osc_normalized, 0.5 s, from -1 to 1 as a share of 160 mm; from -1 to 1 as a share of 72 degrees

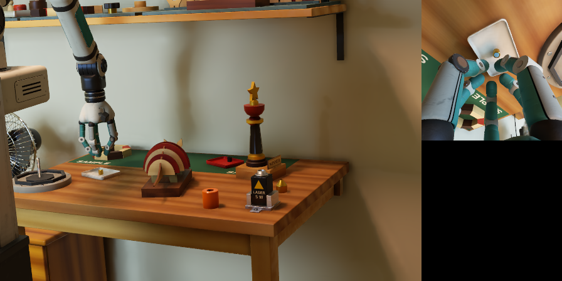R 666 32 74, 4 0 -100, 26 97 1, 24, tips 0 -20 146, 19 -6 147, 12 16 147, -12 16 146, -19 -6 146. Base. Camera -1181 -877 510, 94 29 -20, 28 -96 -6

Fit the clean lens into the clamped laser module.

[-0.038, 0.025, -0.024, -0.003, 0.014, 0.007, 0.69, 0.000, 0.000, 0.000, 0.000, 0.000, 0.000, 0.000, 0.000, 0.000, 0.000, 0.000, 0.000, 0.000, 0.000, 0.000, 0.000, 0.000, 0.000]
